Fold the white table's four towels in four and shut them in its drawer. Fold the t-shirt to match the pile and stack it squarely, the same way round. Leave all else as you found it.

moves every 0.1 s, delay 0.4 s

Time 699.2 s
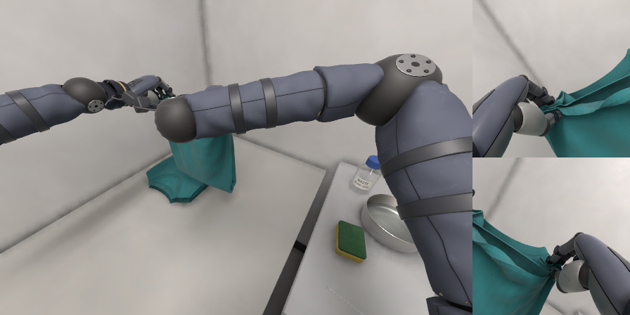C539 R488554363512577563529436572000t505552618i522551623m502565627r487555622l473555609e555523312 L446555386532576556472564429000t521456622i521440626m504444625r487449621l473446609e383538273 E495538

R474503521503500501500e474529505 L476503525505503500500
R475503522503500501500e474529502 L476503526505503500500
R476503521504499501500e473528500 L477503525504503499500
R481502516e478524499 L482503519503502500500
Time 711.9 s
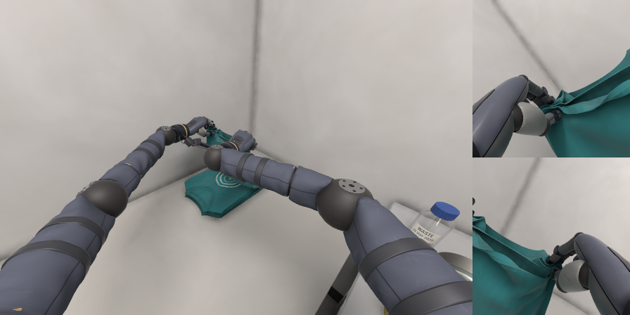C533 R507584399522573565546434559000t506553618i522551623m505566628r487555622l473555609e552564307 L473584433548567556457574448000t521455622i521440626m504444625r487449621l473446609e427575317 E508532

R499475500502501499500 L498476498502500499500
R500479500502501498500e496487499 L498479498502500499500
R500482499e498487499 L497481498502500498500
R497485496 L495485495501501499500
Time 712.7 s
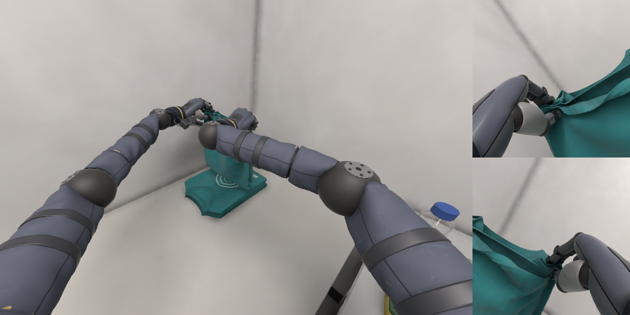C533 R507563399526569567543429556000t506553618i522551623m505566628r487555622l473555609e550553306 L471563432551562560460579453000t521455622i521439626m504444625r487449621l473446609e422567317 E508532

R489496490 L489497490
R495499495 L496499495
R500500498 L500500498500501500500
hold
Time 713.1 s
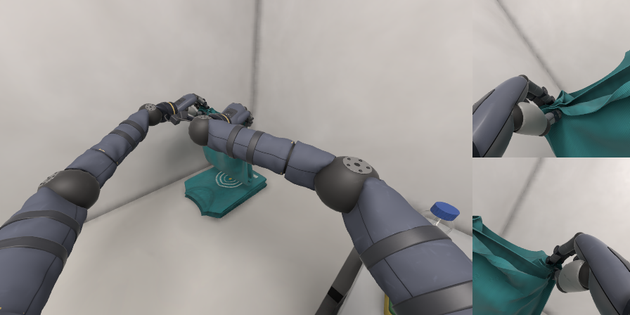C533 R501559394526569567543429556000t506553618i522551623m505566628r487555622l473555609e548551306 L466559427551563559459578452000t521455622i521439626m504444625r487449621l473446609e414566314 E508532

L500500500
hold
hold
hold
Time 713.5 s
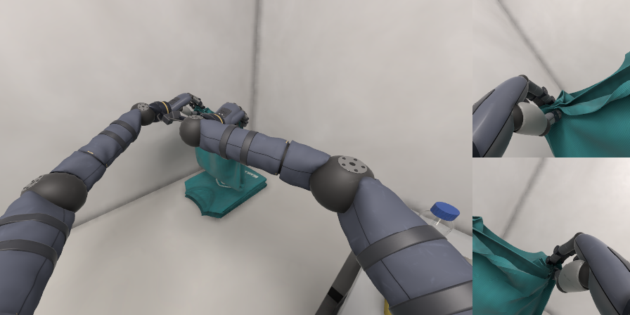C533 R498558391526569567543429556000t506553618i522551623m505566628r487555622l473555609e546551305 L463559424552563558459578453000t521455622i521439626m504444625r487449621l473446609e410567312 E508532

hold
hold
hold
hold
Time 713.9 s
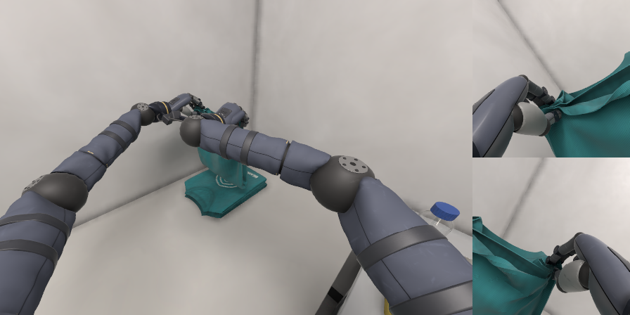C533 R499558391526569567543429556000t506553618i522551623m505566628r487555622l473555609e546551305 L463559424552563558459578453000t521455622i521439626m504444625r487449621l473446609e411567312 E508532

hold
hold
hold
hold
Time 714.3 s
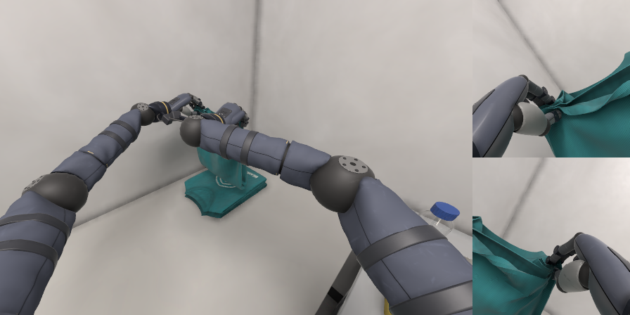C533 R499558391526569567543429556000t506553618i522551623m505566628r487555622l473555609e546551305 L463559424552563558459578453000t521455622i521439626m504444625r487449621l473446609e411567312 E508532

hold
hold
hold
hold
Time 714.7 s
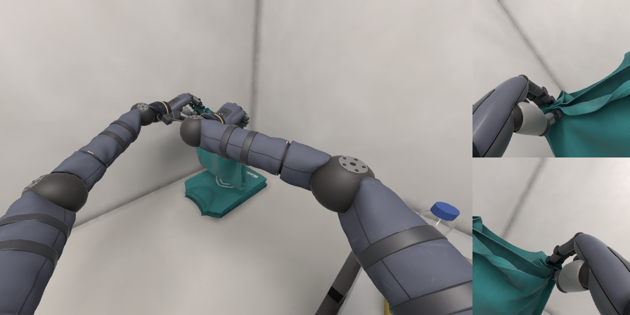C533 R499558391526569567543429556000t506553618i522551623m505566628r487555622l473555609e546551305 L463559424552563558459578453000t521455622i521439626m504444625r487449621l473446609e411567312 E508532

hold
hold
hold
hold
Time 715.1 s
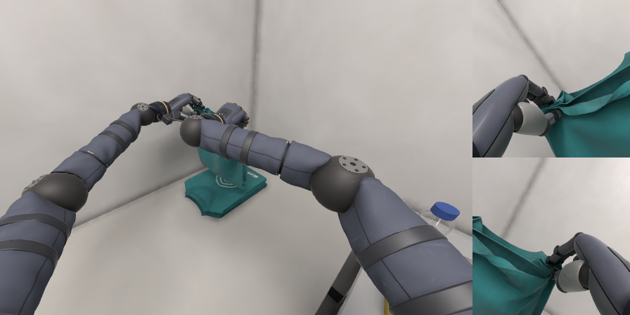C533 R499558391526569567543429556000t506553618i522551623m505566628r487555622l473555609e546551305 L463559424552563558459578453000t521455622i521439626m504444625r487449621l473446609e411567312 E508532

hold
hold
hold
hold
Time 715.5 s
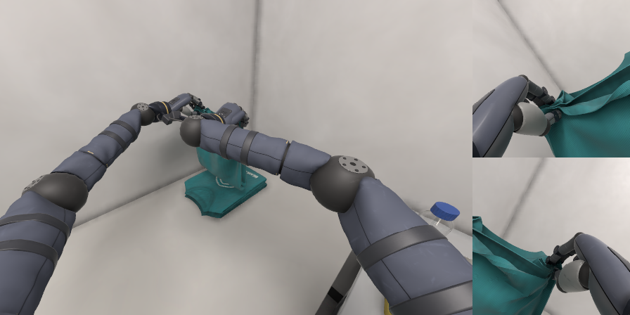C533 R499558391526569567543429556000t506553618i522551623m505566628r487555622l473555609e546551305 L463559424552563558459578453000t521455622i521439626m504444625r487449621l473446609e411567312 E508532

hold
hold
hold
hold
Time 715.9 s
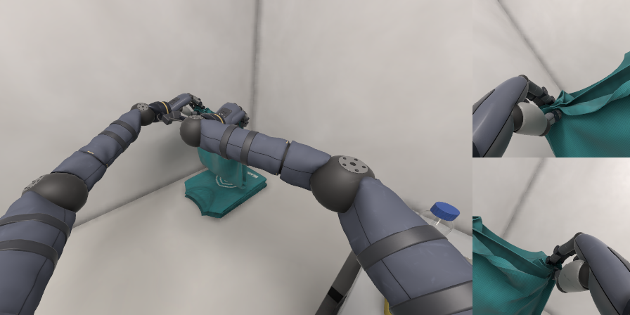C533 R499558391526569567543429556000t506553618i522551623m505566628r487555622l473555609e546551305 L463559424552563558459578453000t521455622i521439626m504444625r487449621l473446609e411567312 E508532

R502501501 L502500502
R504502503 L504502503
R506503505 L506503504501498500500
R506503504 L506503504502497499500
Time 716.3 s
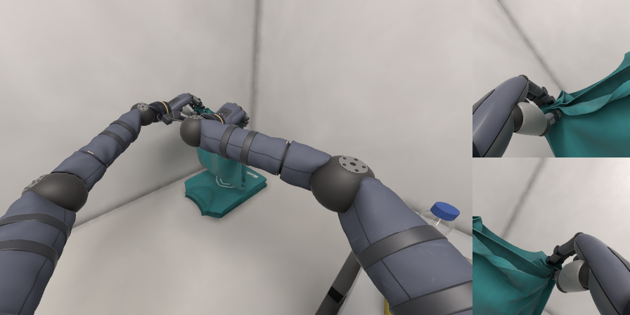C533 R499558391526569567543429556000t506553618i522551623m505566628r487555622l473555609e546551305 L463559424552563558459578453000t521455622i521439626m504444625r487449621l473446609e411567312 E508532

R503503502 L504503501502498499500
R501503500 L501503500502499499500
R500502499 L499502500503498499500
R503501501501500499500 L503502502503496499500
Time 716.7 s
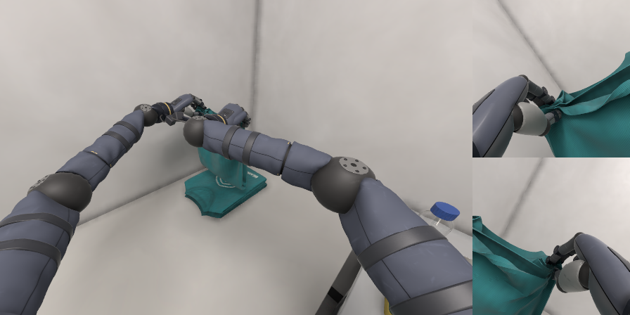C533 R500560393526569567543429556000t506553618i522551623m505566628r487555622l473555609e547552306 L465560426551562559460578453000t521455622i521439626m504444625r487449621l473446609e412567312 E508532

R518501514502501498500 L519502514504494499500
R534501529504502497500e511501501 L536500528505492500500
R544501537504501497500e513501502 L545500536505490500500
R543504535504500497500e513505502 L543503534505489500500
